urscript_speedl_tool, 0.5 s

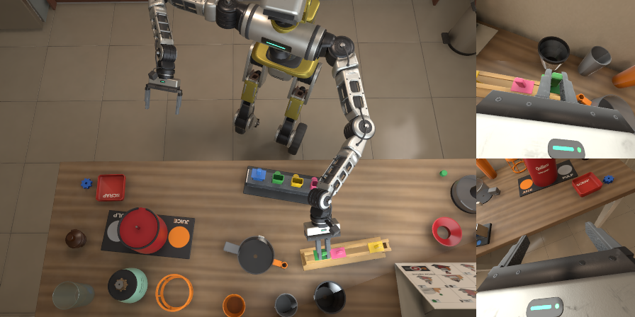R -311 1297 669, -16 62 -77, -98 0 20, 110. L 274 1314 118, 12 59 -80, -99 0 -15, 17. Base. Camera 2288, -1 94 34, 100 1 0

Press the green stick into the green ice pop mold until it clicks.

speedl(in_tool([0.000, 0.000, 0.000, 0.00, 0.00, 0.00]), a=5) # right
rq_move(0) # right
speedl(in_tool([-0.036, 0.057, -0.187, -0.53, 0.01, 0.12]), a=5) # left
rq_move(236) # left
set_base([0.000, 0.000, 0.000])
